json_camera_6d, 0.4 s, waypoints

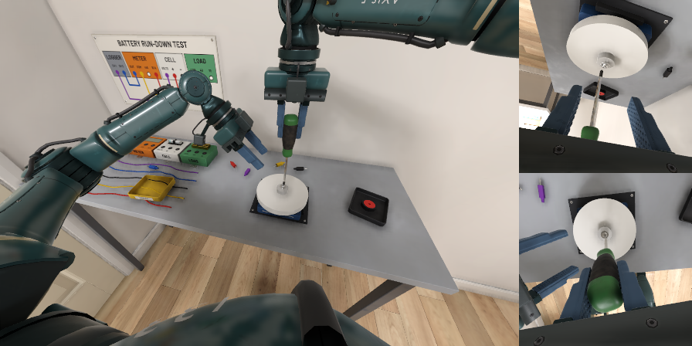R 67 -92 385, 0 77 64, 99 7 -9, 29. L 2 -43 451, 64 64 42, 17 -65 74, 56. Base. Camera 1242, 0 -76 -65
{"right": {"position": [0.067, -0.092, 0.385], "rotation": [0.119, -0.639, 0.760, 0.993, 0.073, -0.094], "gripper": 0.029}, "left": {"position": [0.002, -0.043, 0.451], "rotation": [-0.746, 0.408, 0.526, 0.166, -0.650, 0.741], "gripper": 0.056}, "base": [0.000, 0.000, 0.000]}

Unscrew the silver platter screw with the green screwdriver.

{"right": {"position": [0.064, -0.095, 0.387], "rotation": [0.885, -0.304, 0.354, 0.466, 0.567, -0.679], "gripper": 0.000}, "left": {"position": [0.001, -0.042, 0.450], "rotation": [-0.746, 0.409, 0.526, 0.166, -0.650, 0.741], "gripper": 0.056}, "base": [0.000, 0.000, 0.000]}
